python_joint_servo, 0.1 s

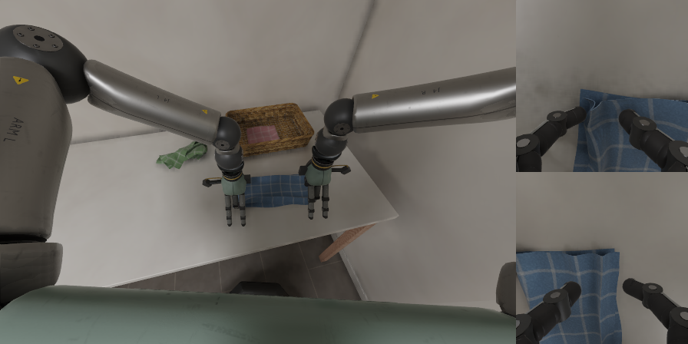R joints 111 32 -124 113 -62 8 -19, 480 -164 68, 0 1 -100, -99 -12 0, 40, tips 0 -30 145, 23 103 129, 0 28 146, -23 102 129. L joints 108 19 -127 112 -56 4 5, 459 95 30, 2 1 -100, 99 11 2, 31, tips 0 26 145, 23 -99 132, 0 -23 147, -23 -103 129. Torso joints 694. Base. Camera 130 3 613, 61 3 -79, 4 -100 0
right.servo_j([1.940, 0.553, -2.164, 1.976, -1.086, 0.133, -0.324])
right.gripper.move(0.040)
right.move_thumb(0.000, -0.030, 0.145)
right.move_index(0.023, 0.103, 0.129)
right.move_middle(0.000, 0.028, 0.146)
right.move_ring(-0.023, 0.102, 0.129)
left.servo_j([1.893, 0.331, -2.212, 1.962, -0.975, 0.073, 0.095])
left.gripper.move(0.031)
left.move_thumb(0.000, 0.026, 0.145)
left.move_index(0.023, -0.099, 0.132)
left.move_middle(0.000, -0.023, 0.147)
left.move_ring(-0.023, -0.103, 0.129)
torso.move(0.694)
base.move(0.000, 0.000, 0.000)

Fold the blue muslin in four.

left.servo_j([1.875, 0.327, -2.218, 1.952, -0.968, 0.057, 0.090])
left.gripper.move(0.019)
left.move_thumb(0.000, 0.022, 0.144)
left.move_index(0.023, -0.101, 0.130)
left.move_middle(0.000, -0.017, 0.145)
left.move_ring(-0.023, -0.101, 0.131)
